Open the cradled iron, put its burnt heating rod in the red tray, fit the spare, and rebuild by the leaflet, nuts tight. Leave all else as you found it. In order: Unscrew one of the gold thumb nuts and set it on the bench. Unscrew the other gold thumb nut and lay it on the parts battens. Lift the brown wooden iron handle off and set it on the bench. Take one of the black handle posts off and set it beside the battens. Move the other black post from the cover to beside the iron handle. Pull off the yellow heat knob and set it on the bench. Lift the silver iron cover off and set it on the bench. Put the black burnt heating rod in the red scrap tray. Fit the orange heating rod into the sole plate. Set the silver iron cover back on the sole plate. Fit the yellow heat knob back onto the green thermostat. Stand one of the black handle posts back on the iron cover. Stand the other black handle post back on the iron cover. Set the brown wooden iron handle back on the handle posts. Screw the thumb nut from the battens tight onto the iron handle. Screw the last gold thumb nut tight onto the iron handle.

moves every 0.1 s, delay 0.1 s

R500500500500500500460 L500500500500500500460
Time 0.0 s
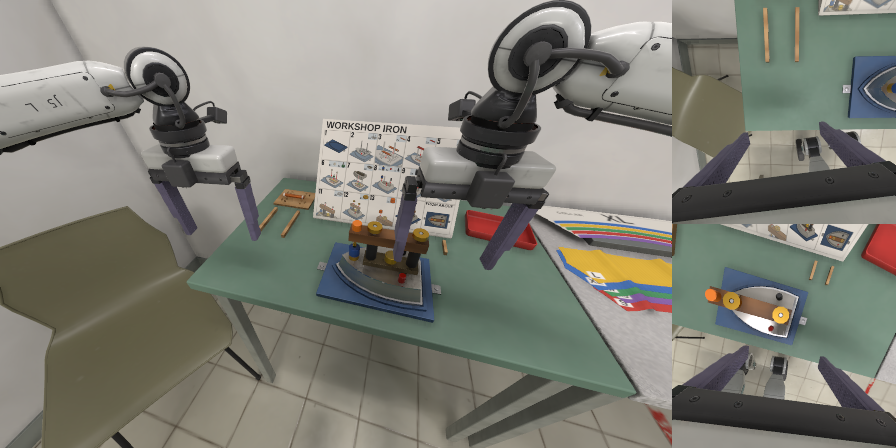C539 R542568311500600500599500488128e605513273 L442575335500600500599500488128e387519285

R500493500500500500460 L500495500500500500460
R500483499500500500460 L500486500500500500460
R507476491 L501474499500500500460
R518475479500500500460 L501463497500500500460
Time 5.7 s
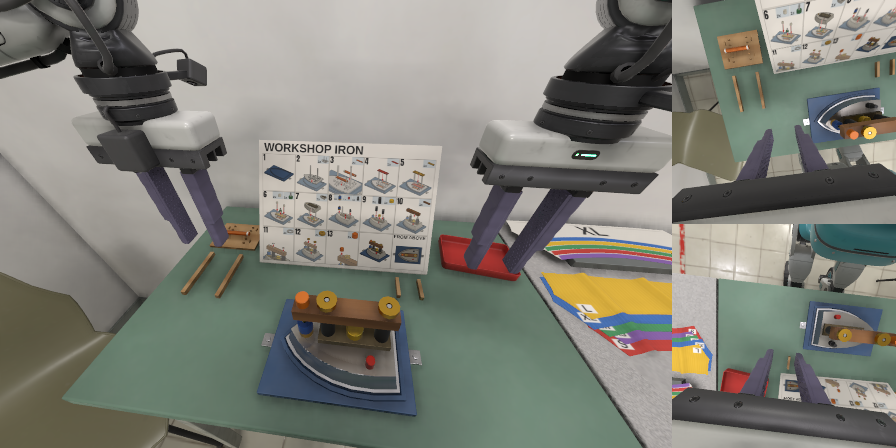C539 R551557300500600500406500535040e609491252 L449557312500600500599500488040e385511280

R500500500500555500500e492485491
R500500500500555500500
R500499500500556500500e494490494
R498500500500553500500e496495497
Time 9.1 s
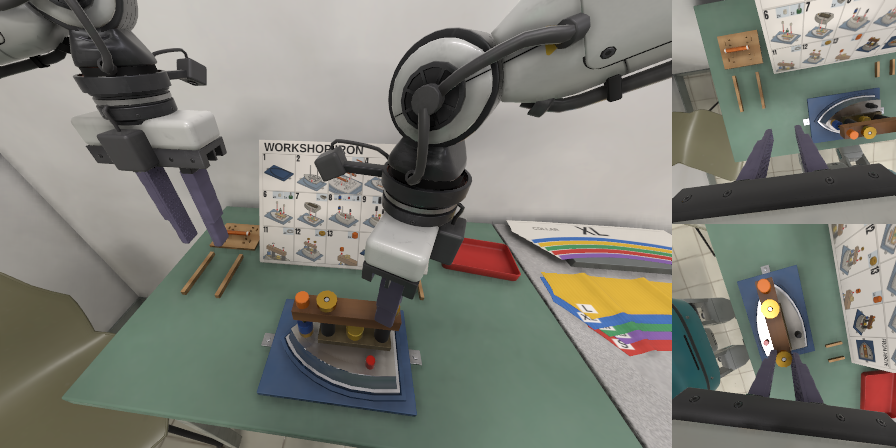C539 R518572292500600500549500587027e569469251 L449557312500600500599500488040e385511280

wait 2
R500500500500476500500
R500500500500453500500
R500500500500445500500
R500500500500444500500
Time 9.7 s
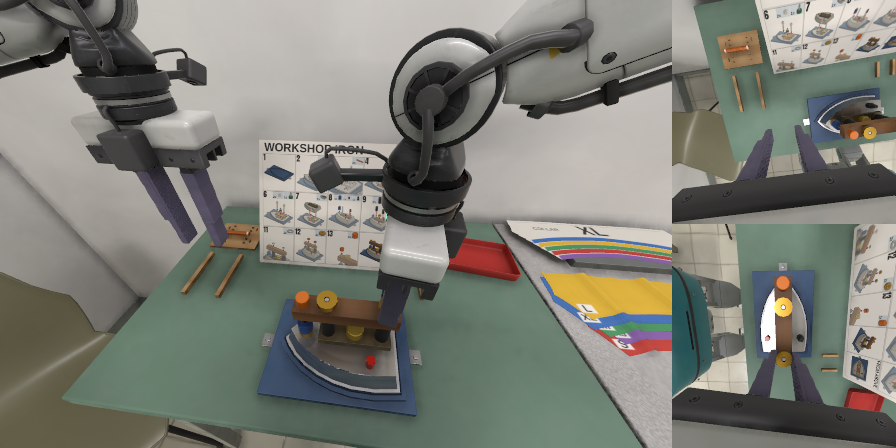C539 R517572292500600500506500600027e575473256 L449557312500600500599500488040e385511280

R500500500500444501500
R500500500500445501500
R500500500500445500500
R500500500500444500500
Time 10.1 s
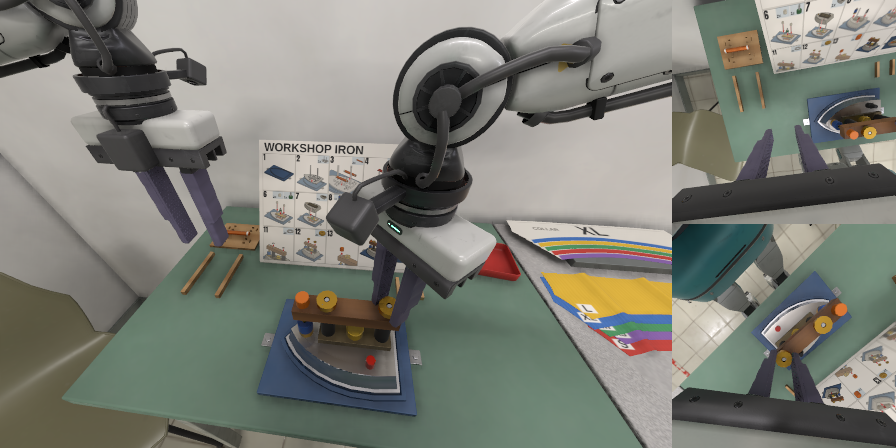C539 R518572292500600500430500572027e583482263 L449557312500600500599500488040e385511280

R500500500500444500500
R500500500500444500500e509517512
R500500500499444500500
R500500500499444500500
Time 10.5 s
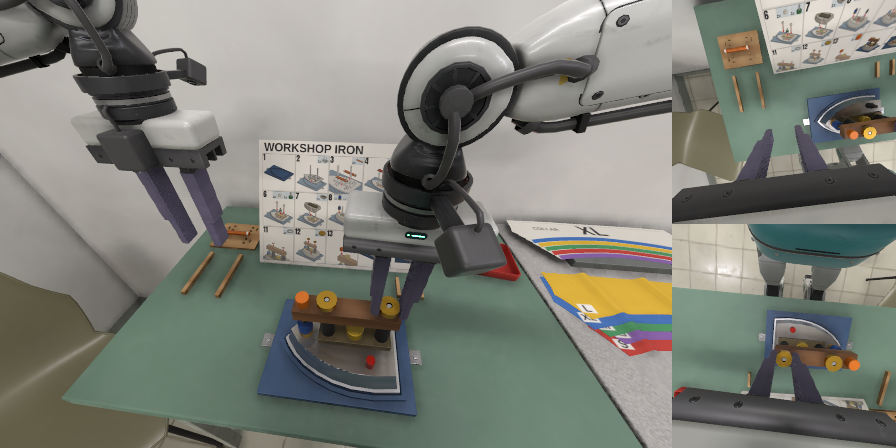C539 R518572292500600500400500496027e588490269 L449557312500600500599500488040e385511280

R500500500500445500500e506516511
R500500500500445500500
R500500500500444500500
R500500500500444500500e503516508
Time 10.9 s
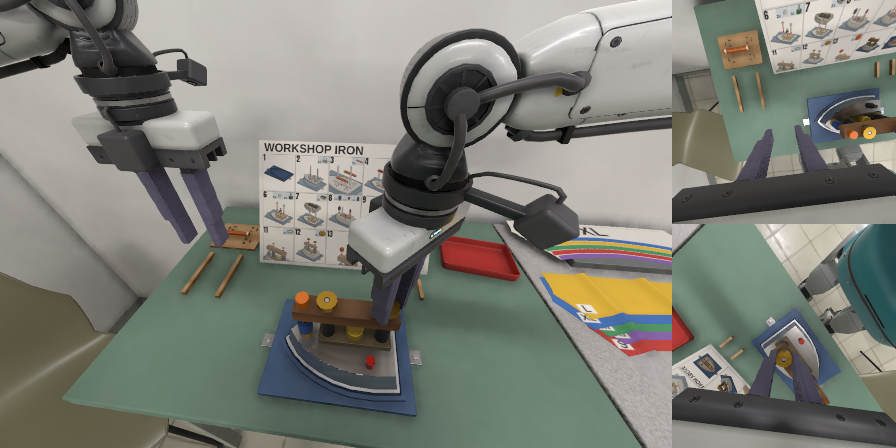C539 R518572292500600500436500423027e590498274 L449557312500600500599500488040e385511280

R500500500500444500500
R500500500500444500500
R500500500500444500500e501514508
R500500500500444500500
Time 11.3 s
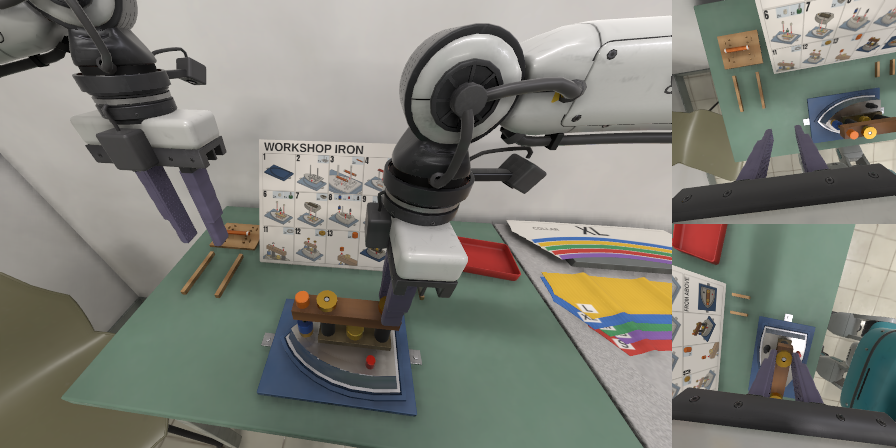C539 R518572292500600500515500401027e591504277 L449557312500600500599500488040e385511280

R500500500500444500500
R500500500500444500500e500513506
R500500500500444500500
R500500500500444500500
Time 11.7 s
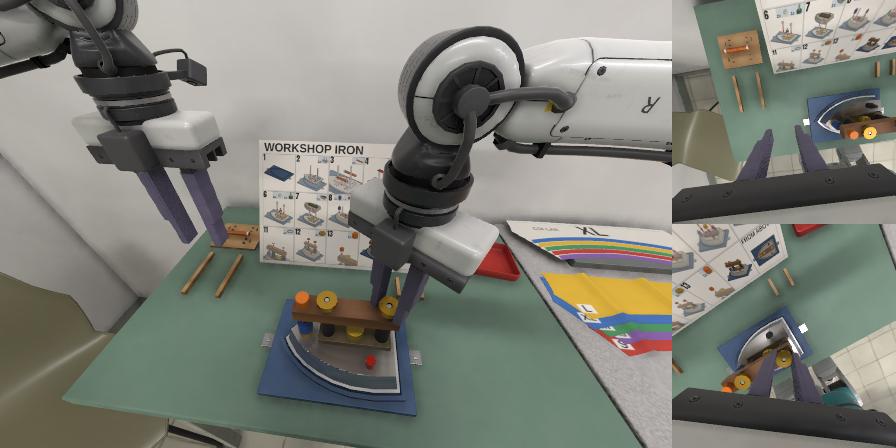C539 R518572292500600500583500445027e592510280 L449557312500600500599500488040e385511280

R500500500500444500500
R500500500500444500500e499512505
R500500500500445500500
R500500500500445500500
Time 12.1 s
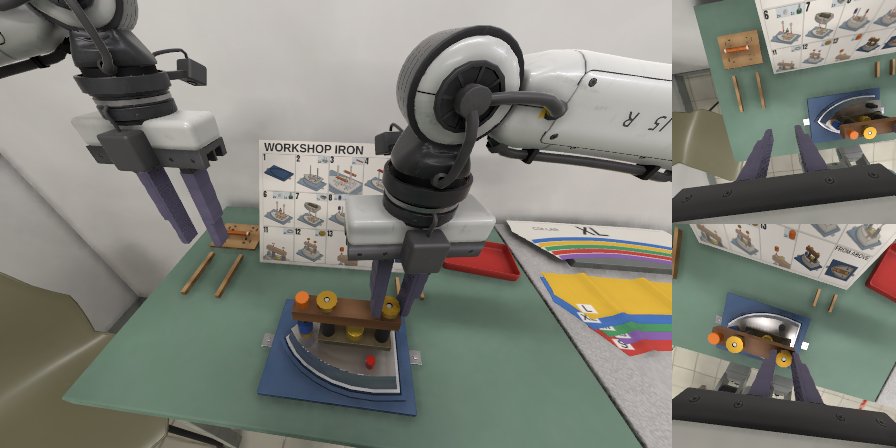C539 R518572292500600500597500525027e591516283 L449557312500600500599500488040e385511280

R500500500500444500500e498511504
R500500500500447500510
R500500500500467500509
R500500500500488500500
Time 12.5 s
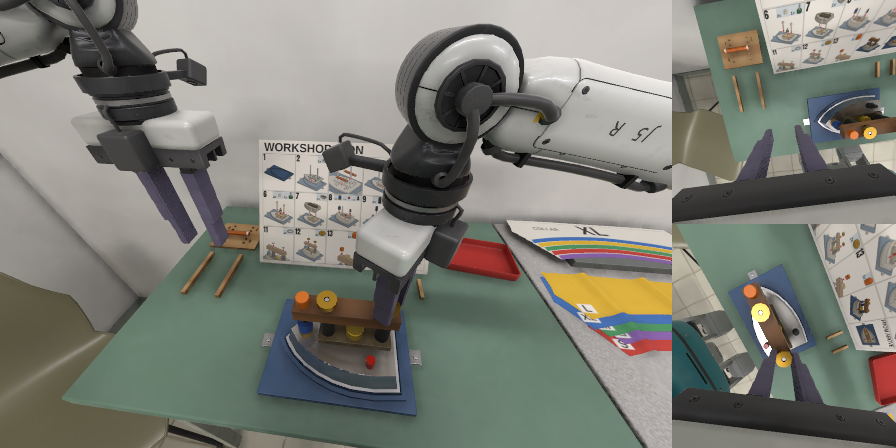C539 R518572292500600500552500585027e590520284 L449557312500600500599500488040e385511280

hold
hold
hold
hold
hold
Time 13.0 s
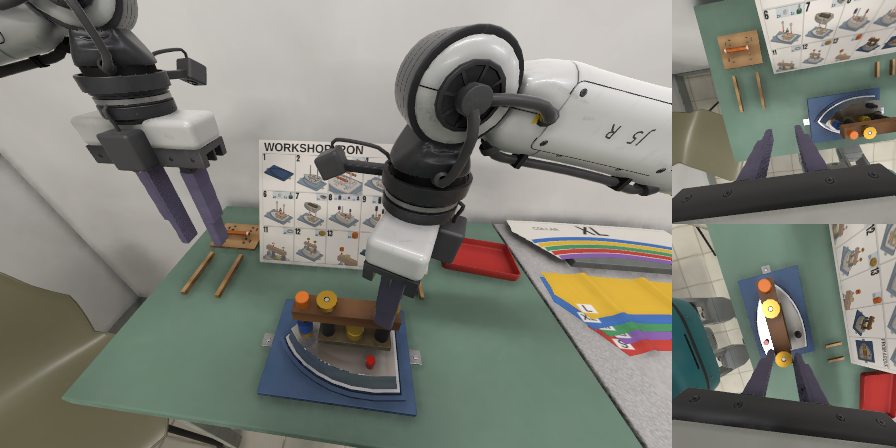C539 R518572292500600500548500588036e590520284 L449557312500600500599500488040e385511280

hold
R500500500500523500500
R500500500500547500500e502488496
R500500500500555500500
R500500500500556500500
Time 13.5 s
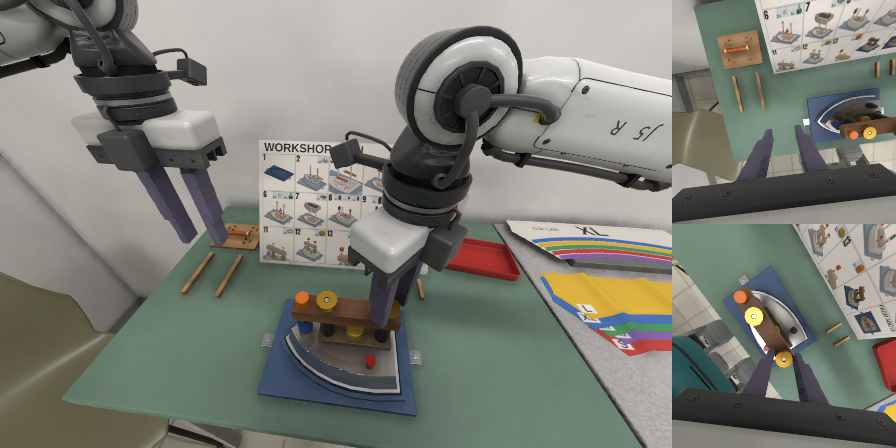C539 R517572292500600500587500550036e591517283 L449557312500600500599500488040e385511280

R500500500500556500500
R500500500500556500500e502486494
R500500500500556500500
R500500500500556500500
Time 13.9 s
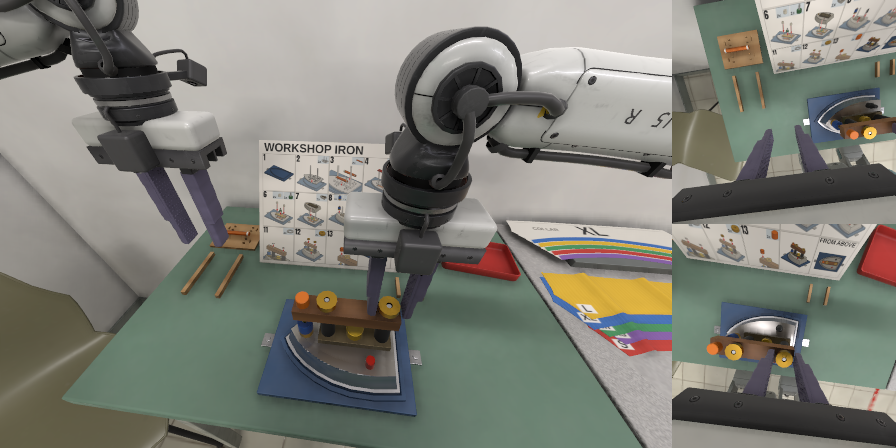C539 R518572292500600500595500469036e591511281 L449557312500600500599500488040e385511280

R500500501500556500500e501485493
R500499500500556500500
R500499500500556500500
R500500500500555500500
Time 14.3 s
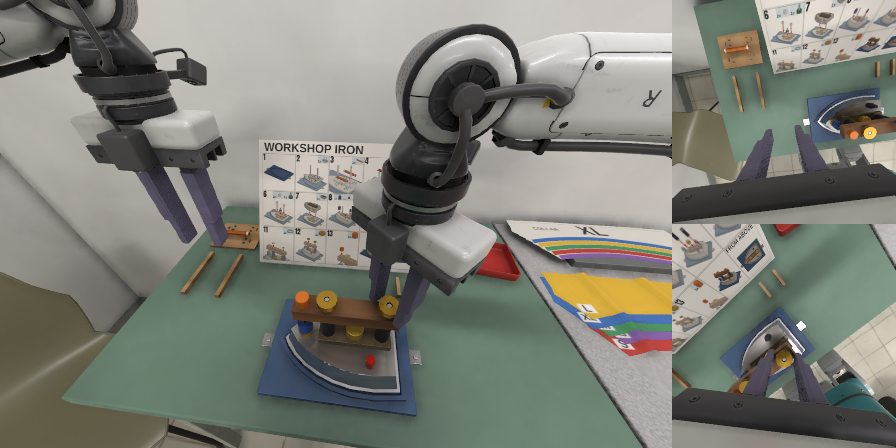C539 R518572292500600500540500408036e591505278 L449557312500600500599500488040e385511280

R500500500500555500500e499484492
R500500500500556500500
R500500500501556500500
R500500500501556500500e497483490
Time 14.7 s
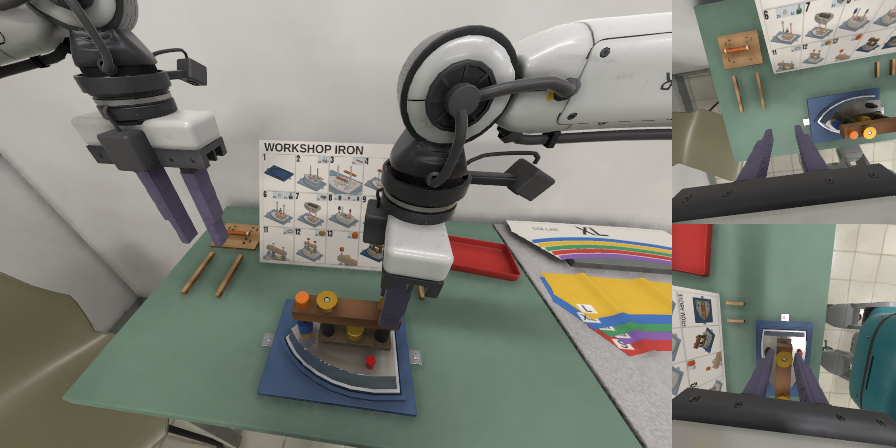C539 R518572292500600500459500409036e590499275 L449557312500600500599500488040e385511280

R500500500500556500500
R500500499500556500500
R500500500500555500500e495482489
R500500500500555500500
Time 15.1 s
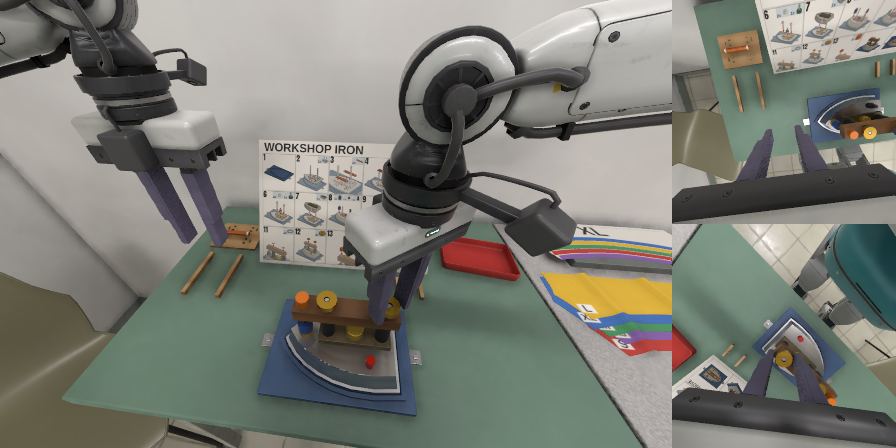C539 R518572292500600500405500469036e588491270 L449557312500600500599500488040e385511280

R500499500500556500500
R500500500500556500500
R500500500500556500500e489481485
R500500500500556500500
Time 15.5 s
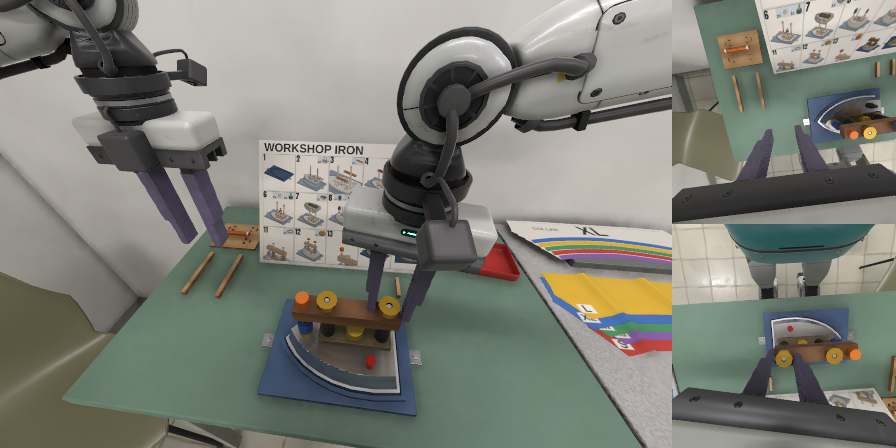C539 R518572292500600500414500551036e584484265 L449557312500600500599500488040e385511280

R500499500500555500500
R500500500500555500500
R500500500500556500500
R500500500500556499500
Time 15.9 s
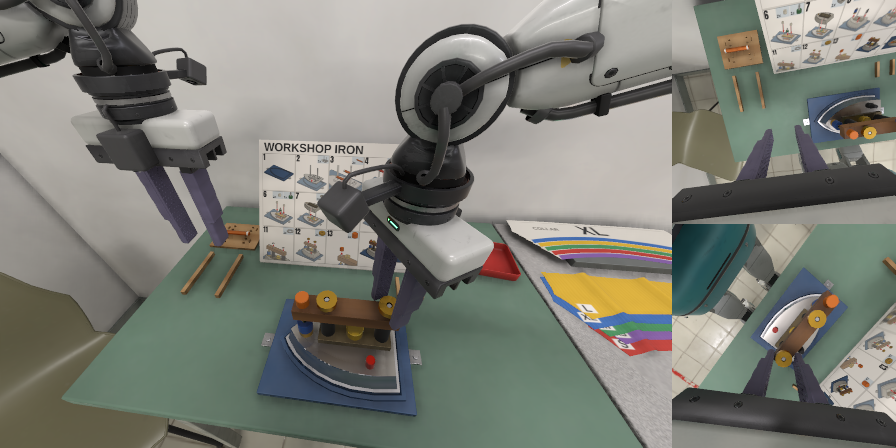C539 R517572292499600500480500598036e578476258 L449557312500600500599500488040e385511280

R500500500500555499500
R500500500500552500464e477483480
R500500500500533501500
hold
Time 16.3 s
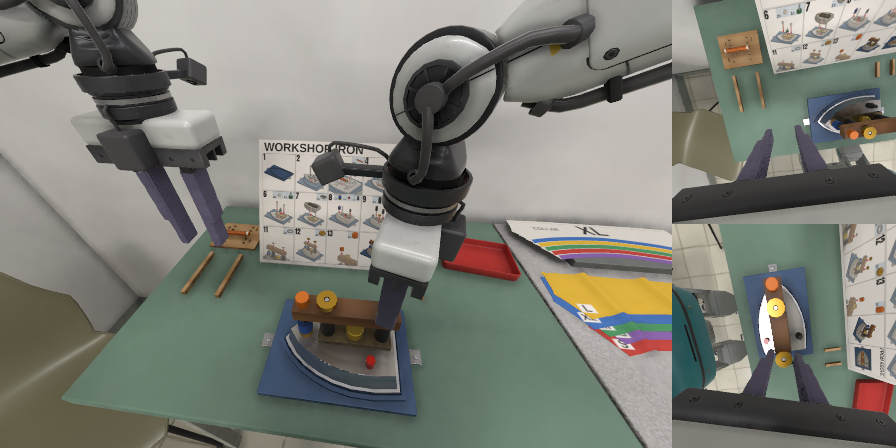C539 R518572292500600500548500588028e570469251 L449557312500600500599500488040e385511280

R500500500500501500500
hold
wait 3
R500500500500476500500
R500500500500453500500
